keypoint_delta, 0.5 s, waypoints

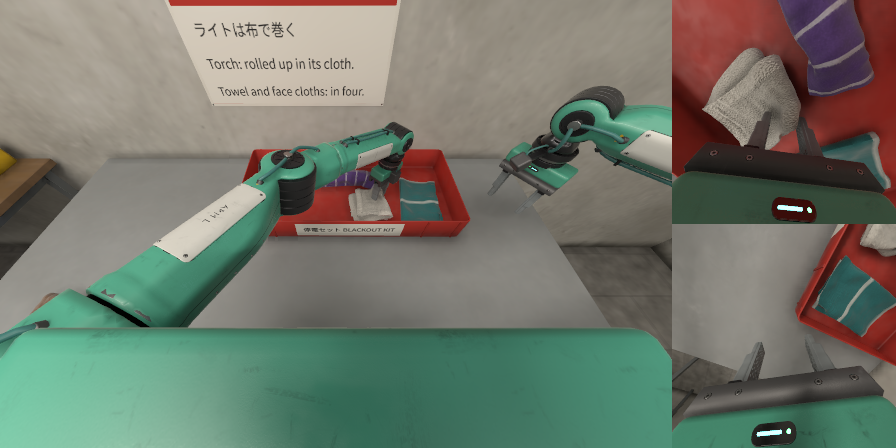R 412 411 358, 0 100 -1, -57 0 82, 60. L 150 587 539, -9 99 -9, 70 13 71, 38. Base. Head 0 55. Camera 630, 0 82 57, 100 0 0

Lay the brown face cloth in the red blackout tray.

R500500500 L498481498516501516490499489 B500500500
